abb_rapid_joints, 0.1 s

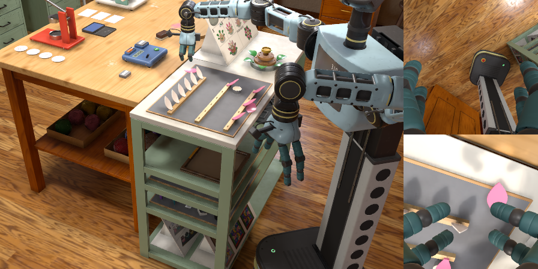R joints 85 79 -94 53 -86 82 -95, 412 -657 957, 0 0 -100, -36 -93 0, 40, tips 19 -28 112, 19 28 112, -19 28 113, -19 -28 112. L joints -14 127 26 99 -53 91 -53, 431 348 1190, 0 0 -100, 24 -97 0, 112, tips 19 66 131, 19 -66 131, -19 -66 131, -19 66 131. Torso joints 737. Base. Camera 855 1163 1918, -22 -78 -59, -97 25 3
T_ROB_R: MoveAbsJ [85.0,78.6,-93.8,53.0,-85.7,82.4,-94.5], vmax, fine, tool0;
T_ROB_R: g_MoveTo 39.5;
T_ROB_R: Set_thumb [18.6,-28.1,112.3];
T_ROB_R: Set_index [18.6,27.6,111.9];
T_ROB_R: Set_middle [-18.6,28.3,112.6];
T_ROB_R: Set_ring [-18.6,-28.1,112.5];
T_ROB_L: MoveAbsJ [-14.5,127.5,25.6,99.1,-53.0,90.5,-53.2], vmax, fine, tool0;
T_ROB_L: g_MoveTo 111.7;
T_ROB_L: Set_thumb [18.6,66.1,131.0];
T_ROB_L: Set_index [18.6,-66.1,131.0];
T_ROB_L: Set_middle [-18.6,-66.1,131.0];
T_ROB_L: Set_ring [-18.6,66.1,131.0];
Set_torso [737.4];
Set_base [0.0,0.0,0.0];

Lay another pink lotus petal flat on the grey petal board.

T_ROB_R: MoveAbsJ [84.8,78.9,-93.8,52.8,-85.4,82.2,-95.0], vmax, fine, tool0;
T_ROB_R: Set_thumb [18.6,-28.1,112.4];
T_ROB_R: Set_index [18.6,27.7,112.0];
T_ROB_R: Set_middle [-18.6,28.3,112.7];
T_ROB_R: Set_ring [-18.6,-28.1,112.6];
T_ROB_L: MoveAbsJ [-13.7,127.5,25.7,100.0,-53.0,90.7,-52.5], vmax, fine, tool0;
Set_base [-9.1,-13.0,-0.1];
